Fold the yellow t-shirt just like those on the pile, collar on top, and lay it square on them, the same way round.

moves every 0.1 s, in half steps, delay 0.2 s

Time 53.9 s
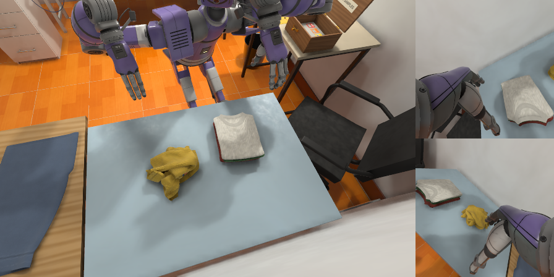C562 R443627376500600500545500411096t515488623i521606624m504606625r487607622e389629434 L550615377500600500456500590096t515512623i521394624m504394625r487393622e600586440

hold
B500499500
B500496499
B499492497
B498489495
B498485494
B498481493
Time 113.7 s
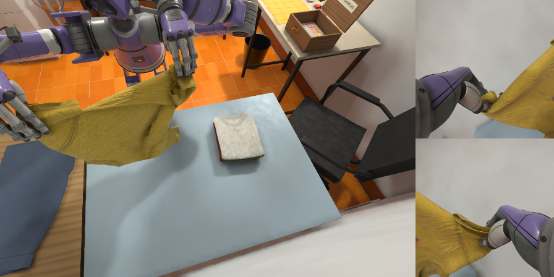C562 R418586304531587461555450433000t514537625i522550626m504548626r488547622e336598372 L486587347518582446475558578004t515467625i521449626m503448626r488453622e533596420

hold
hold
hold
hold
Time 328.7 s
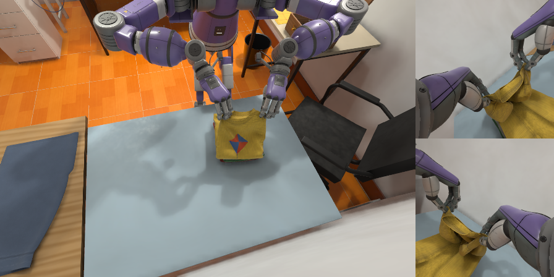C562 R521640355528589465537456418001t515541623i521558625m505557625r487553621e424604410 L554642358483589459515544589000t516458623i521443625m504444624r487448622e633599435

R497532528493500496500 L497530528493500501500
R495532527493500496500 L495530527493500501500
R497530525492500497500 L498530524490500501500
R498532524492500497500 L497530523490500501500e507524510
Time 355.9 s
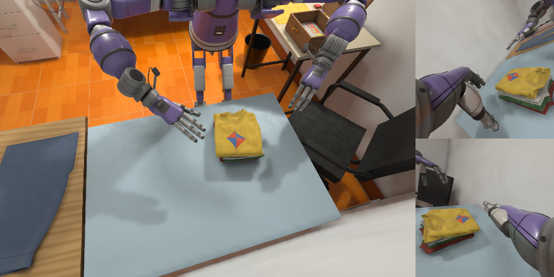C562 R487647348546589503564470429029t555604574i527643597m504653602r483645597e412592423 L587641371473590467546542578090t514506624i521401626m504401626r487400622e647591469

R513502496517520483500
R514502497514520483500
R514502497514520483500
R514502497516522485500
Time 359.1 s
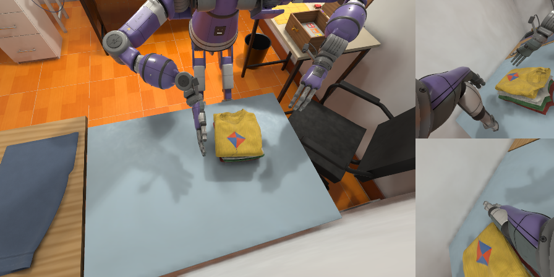C562 R519656344590527466457543420029t555604574i527643597m504653602r483645597e423628417 L587641371473590467546542578090t514506624i521401626m504401626r487400622e647590469

R528514503e523534497
R523506503e520524497
R513500502
R504500501
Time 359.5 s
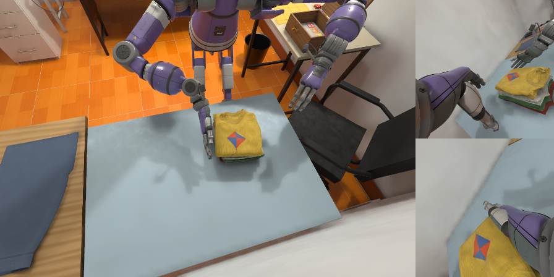C562 R525661345590526466457542420029t555604574i527643597m504653602r483645597e428636417 L587641371473590467546542578090t514506624i521401626m504401626r487400622e647591469

hold
hold
R503500500
R506500500e506510503
R506500500e508516506
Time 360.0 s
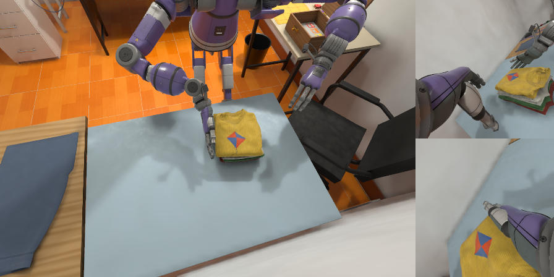C562 R526661345590526466457542420029t555604574i527643597m504653602r483645597e429636417 L587641371473590467546542578090t514506624i521401626m504401626r487400622e647590469

R507500501e508516506
R508500500e508514503
R510500502e510516502
R507500501e508516503
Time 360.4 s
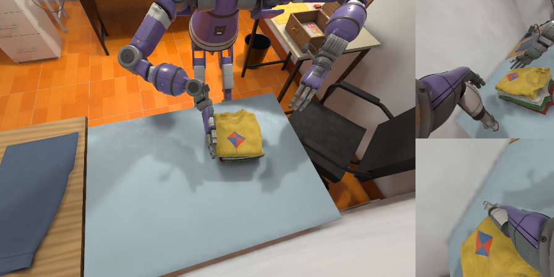C562 R528661345590526466457542420029t555604574i527643597m504653602r483645597e431640418 L587641371473590467546542578090t514506624i521401626m504401626r487400622e646590469

R507500501e508514503
R507500501e508512503
R506500500e508512503
R503500500
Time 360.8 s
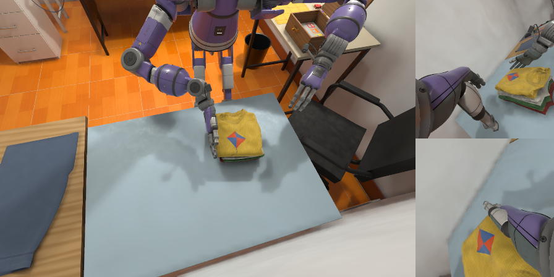C562 R529661345590526466457542420029t555604574i527643597m504653602r483645597e432643418 L587641371473590467546542578090t514506624i521401626m504401626r487400622e647590469

hold
hold
hold
R503498500
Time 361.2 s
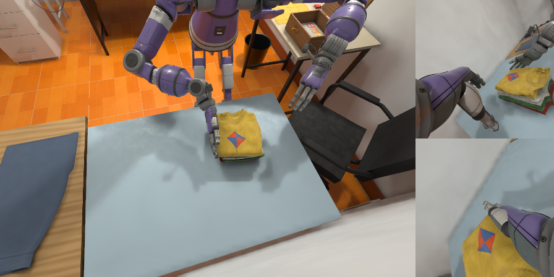C562 R530661345590526466457542420029t555604574i527643597m504653602r483645597e433644419 L587641371473590467546542578090t514506624i521401626m504401626r487400622e647590469

Re507510504
R506496500
R506496500e510512504
R506496500
R506498500
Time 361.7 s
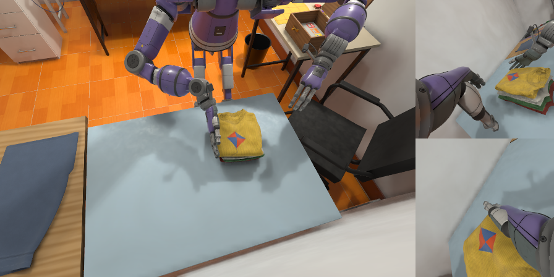C562 R531660345590526466457542420029t555604574i527643597m504653602r483645597e435646419 L587641371473590467546542578090t514506624i521401626m504401626r487400622e647590469

R508496500
R508496500
R507498501
R507498501
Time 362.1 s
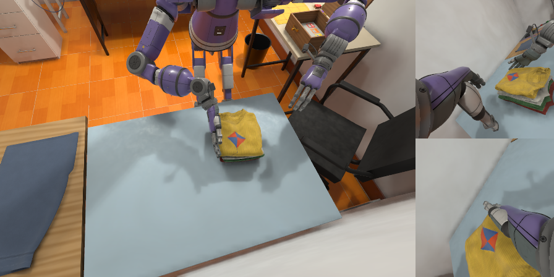C562 R533660345590526466457542420029t555604574i527643597m504653602r483645597e436646419 L587641371473590467546542578090t514506624i521401626m504401626r487400622e647590469

hold
R504498501
hold
hold
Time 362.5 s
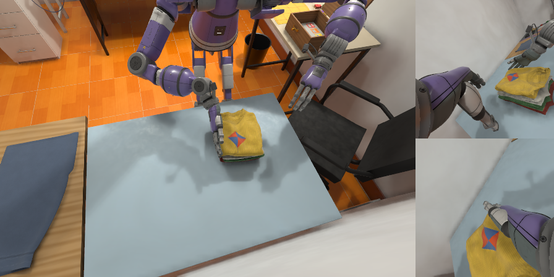C562 R534660346590526466457542420029t555604574i527643597m504653602r483645597e437647419 L587641371473590467546542578090t514506624i521401626m504401626r487400622e647590469

hold
L493500490504496499500t501498500m500501500r500501499e496492484
L485500479510492496500t501497501m500500499r500505499e489482463
L473502464514490494500t500493502i500503501m500502500e482478442
L465502456517486492500t500496500i500503500m500504500e477478430
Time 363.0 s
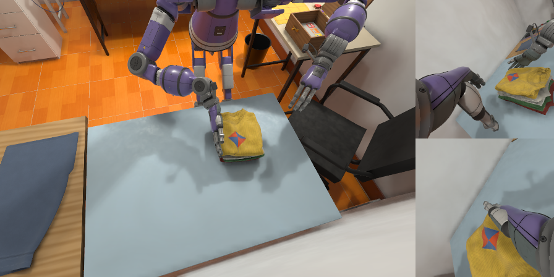C562 R534660346590526466457542420029t555604574i527643597m504653602r483645597e437647418 L586641370474591468545540580089t515505625i521401626m504401626r487401622e646588465

L462506453520484492500i500504499m500505500r500504500e471482425
L464506452518482493500t500495499i500508499m500505500r500506501e467486426
L464506452517484492500t500494499i500508499m500505500r500506501e463494425
L464508454517484492500t500497499i500504500m500505500r500506500e457498425
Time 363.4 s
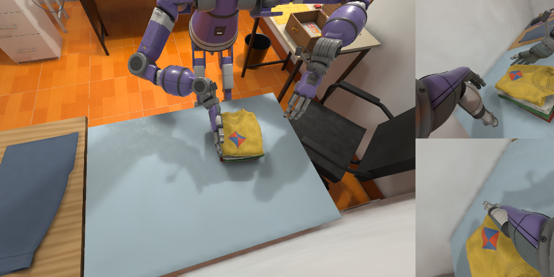C562 R534660346590526466457542420029t555604574i527643597m504653602r483645597e437647418 L579643361482596479539526588079t515500625i521406626m504406625r487407621e639584449

L464510454518484493500t500498499i500505500m500505500r500505500
L464510454518484493500t500496500i500505500m500505500r500505500
L464512454520484495500t500495500m500505500r500504500
L468514456520486495500t500495500i500505500m500505500r500505500
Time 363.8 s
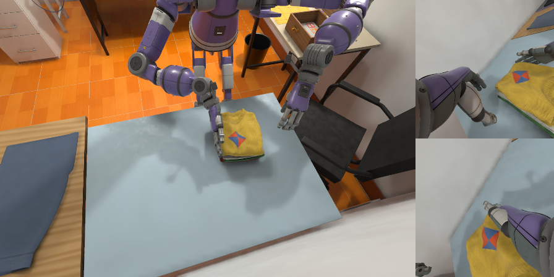C562 R534659346590526466457542420029t555604574i527643597m504653602r483645597e437647418 L572645352490599492528511595067t515495624i521414625m504412625r487414622e629582433

L468518456520486495500t500495500i500504500m500505500
L467520454518486496500t500495500i500505500m500505500r500504500
L467522454518486496500t500495500m500505500
L468524456518484496500t500496500i500504500m500505500r500504500
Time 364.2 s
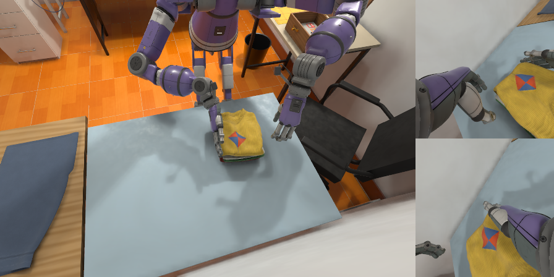C562 R534659346590526466457542420029t555604574i527643597m504653602r483645597e437647418 L565648342494600506518495598055t515488624i521420625m504418625r487419622e615582420

L468526459518484496500t500496500m500504500
L469526460518486496500m500501500r500503500
L475522466514490497500t500493499i500505499m500502499
L483516474509492497500t500501500i500501500m500501500
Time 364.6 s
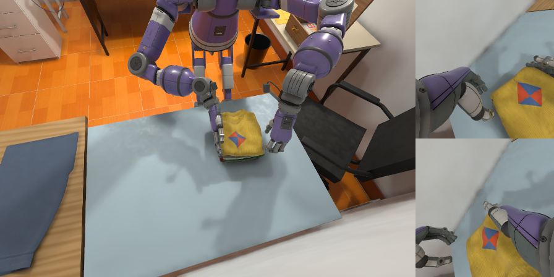C562 R534659346590526466457542420029t555604574i527643597m504653602r483645597e437647418 L558653333495598520506480598045t515483624i521424625m504424625r487423622e598588410

L493508487504494499500t500497500i500502500m500502500
Lt500501501i500499501
L501500499t500497500i500502500
Lt500501500i500499500
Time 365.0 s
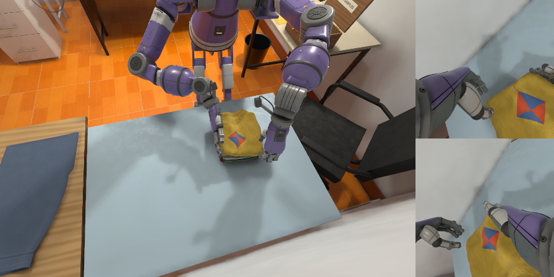C562 R534659346590526466457542420029t555604574i527643597m504653602r483645597e437647418 L554656329495596526501474596040t515481624i521426625m504425625r487425622e591591406

hold
L500502500t500501500
L500506500
L500512500503500500500
L500520500504500499500
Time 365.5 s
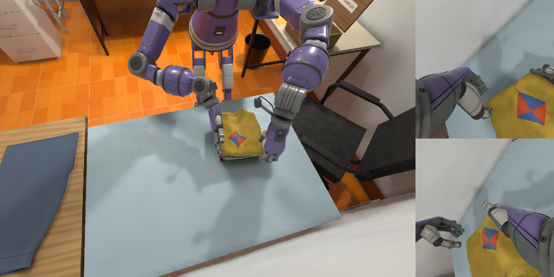C562 R534659346590526466457542420029t555604574i527643597m504653602r483645597e437647418 L555657329495596526501474597040t515481624i521425625m504426625r487425622e591592406

L499526499504500499500e484512496
L497526500504498501500e486512494
L499526499504498501500
L500528500506498500500
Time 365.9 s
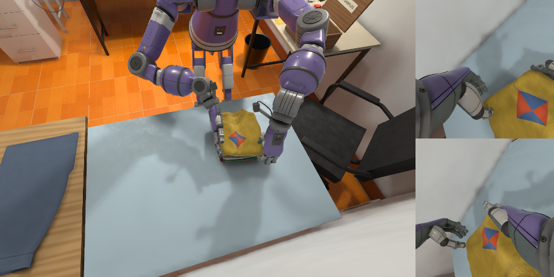C562 R534659346590526466457542420029t555604574i527643597m504653602r483645597e437647418 L554661329495596529500471596040t515481624i521425625m504426625r487425622e588594405

L499524499
L499518499503500500500
L500512500
hold
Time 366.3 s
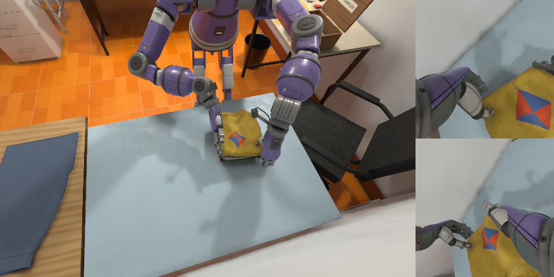C562 R534659346590526466457542420029t555604574i527643597m504653602r483645597e437647418 L554667329495595532500468595040t515481624i521425625m504426625r487425622e585599405

L500502500
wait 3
L500502503503500500500t500499500i500501500r500505500
L500502503504500499500t500494500i500503500m500501500r500506500
L500502503506500500500t500498500i500502500m500502500r500502500
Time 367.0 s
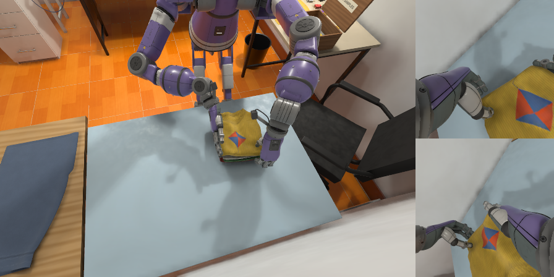C562 R534659346590526466457542420029t555604574i527643597m504653602r483645597e437647418 L554667329495594533500467594040t515481624i521426625m504426625r487426622e585599404

L499500504506500500500t500496500i500505500m500505500r500505500
L501500504t500496500i500505500r500505500
L500500503503500500500i500505500m500505500r500506500
L500500503506500500500t500496500i500505500m500505500r500505500
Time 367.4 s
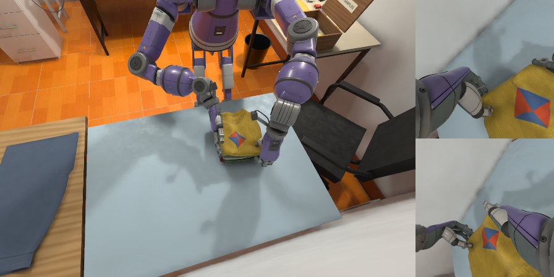C562 R534659346590526466457542420029t555604574i527643597m504653602r483645597e437647418 L554668330495593536500464593031t515476624i521431625m504430625r487432622e583600404

L499500504506500500500t500496500i500505500m500505500r500506500
L500500503506500500500t500496500i500505500m500505500r500506500
L501500501t500496500i500505500m500505500r500506500
L500500503503500500500t500496500i500505500m500505500r500506500
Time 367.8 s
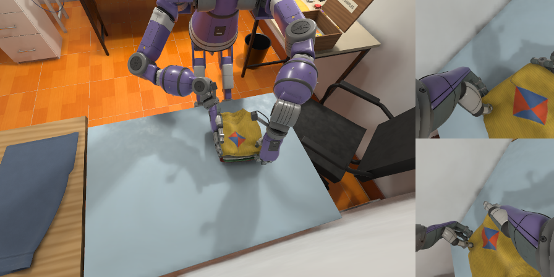C562 R534659346590526466457542420029t555604574i527643597m504653602r483645597e437647418 L554667331495592540499460592020t515471624i521437625m504436625r487439622e581601404

Lt500495500i500506500m500505500r500506500
L500500500t500495500i500506500m500505500r500506500
Lt500494500i500507500m500505500r500506500
Lt500493500i500507500m500505500r500506500
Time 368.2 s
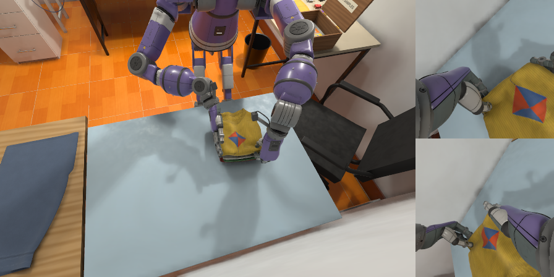C562 R534659346590526466457542420029t555604574i527643597m504653602r483645597e437647418 L554667331495591541499459591011t515468625i521442626m504442625r487447622e581601404

Lt500493500i500508499m500506500
Lt500491499i500509498m500506499
Lt500495499m500507499
Li499504499m500508499
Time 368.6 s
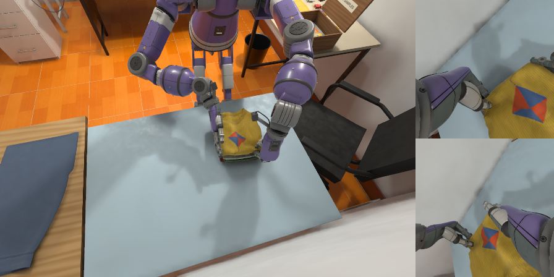C562 R534659346590526466457542420029t555604574i527643597m504653602r483645597e437647418 L554667331495591541499459591005t515466626i522447626m504446627r487452622e580601404

Lt500487497i499506498m500504498
Lt501481495i499508497m500504497
Lt501478493i499510496m501505496
hold
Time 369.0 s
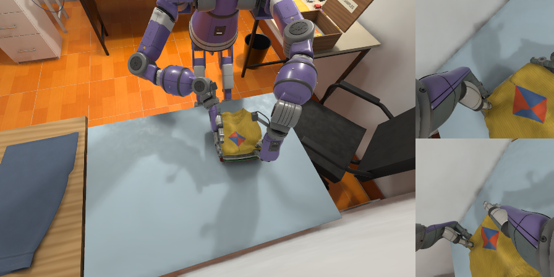C562 R534659346590526466457542420029t555604574i527643597m504653602r483645597e437647418 L554667331495591541499459591003t515466626i522449626m503447627r487453622e580601404

Lm501506497
hold
L500498500
L500494500
L500490500497498500500
L501486501
L503484503497498500500
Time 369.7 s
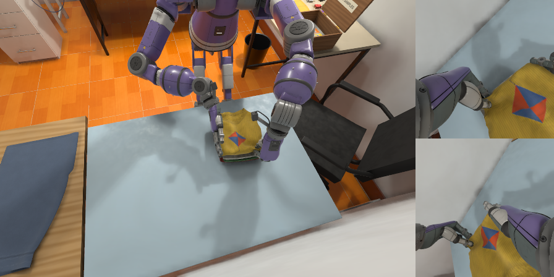C562 R534659346590526466457542420029t555604574i527643597m504653602r483645597e437647418 L554666331495591541499459591003t515465626i522448626m504447627r487453622e581600404

L503484503496498499500
L506488503497498500500
L506488503497498500500
L506488503497496500500
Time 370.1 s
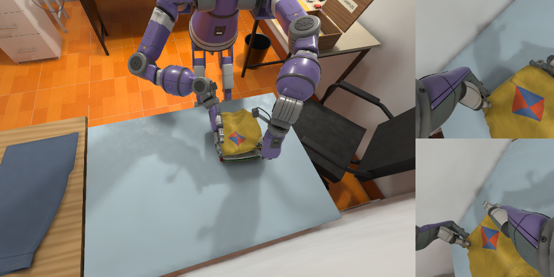C562 R534659346590526466457542420029t555604574i527643597m504653602r483645597e437647418 L555663332495592538498462592003t515465626i522448626m504447627r487453622e585597405

L510490504499494501500
L513490504499494501500
L514492506499494499500
L514494506499496499500e513482504
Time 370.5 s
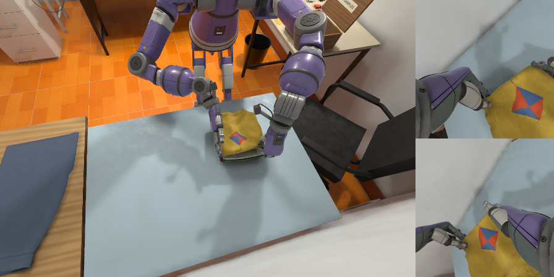C562 R534659346590526466457542420029t555604574i527643597m504653602r483645597e437647418 L556661332492593536495463593003t515465626i522448626m504447627r487453622e589595406

L511496503500496500500e508486506
L507496501
hold
hold
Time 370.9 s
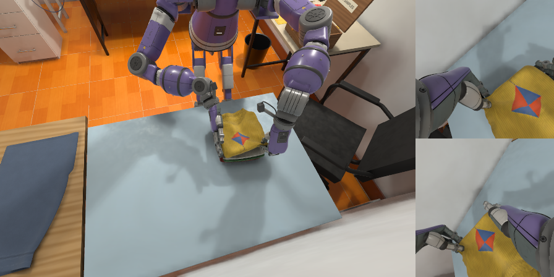C562 R534659346590526466457542420029t555604574i527643597m504653602r483645597e437647418 L559660333492593535491464593003t515465626i522448626m504447627r487453622e591592407

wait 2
L499502499
L499506499
L499510499503498500500
L499512499504498501500
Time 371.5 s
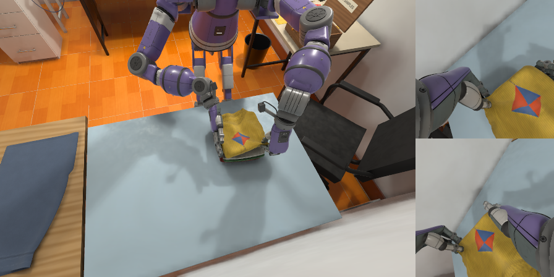C562 R534659346590526466457542420029t555604574i527643597m504653602r483645597e437647418 L559660333492593535491464593003t515465626i522448626m504447627r487453622e591593406

L499514499
L499514499503498500500
L500514497504498499500
L499514499506500500500
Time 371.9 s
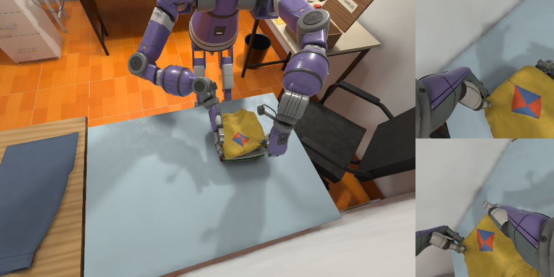C562 R534659346590526466457542420029t555604574i527643597m504653602r483645597e437647418 L559663333491592537490462592003t515465626i522448626m504447627r487453622e589595406

L499514499
L499514499503500500500
L500510500503500500500
L500508500
